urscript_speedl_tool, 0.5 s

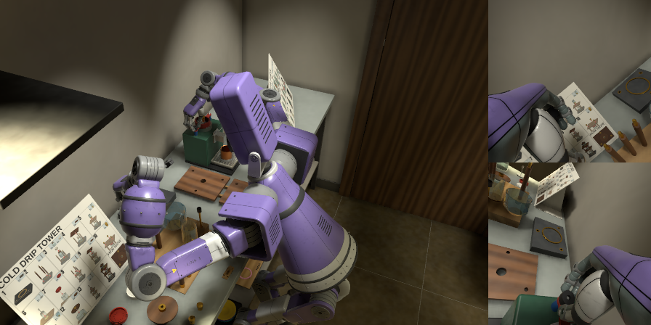R -209 1099 1587, 0 100 0, -76 1 -65, 17, tips 15 32 124, 24 64 126, 6 64 125, -10 40 66. L -328 929 931, 0 100 0, 85 0 -52, 43, tips 15 -18 124, 24 -75 126, 6 -76 125, -10 -40 66. Base. Camera 1313, 0 64 77, 100 -1 0

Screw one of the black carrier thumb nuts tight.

speedl(in_tool([0.005, 0.002, 0.001, 0.01, 0.00, 1.79]), a=5) # right
rq_move(254) # right
set_thumb([0.007, 0.057, -0.025]) # right
set_index([-0.003, -0.035, -0.014]) # right
set_middle([-0.002, -0.032, -0.014]) # right
set_ring([0.000, 0.000, -0.011]) # right
speedl(in_tool([0.000, 0.000, 0.000, 0.00, 0.00, 0.00]), a=5) # left
rq_move(143) # left
set_thumb([0.000, 0.000, 0.000]) # left
set_index([0.000, 0.000, 0.000]) # left
set_middle([0.000, 0.000, 0.000]) # left
set_ring([0.000, 0.000, 0.000]) # left
set_base([0.000, 0.000, 0.000])
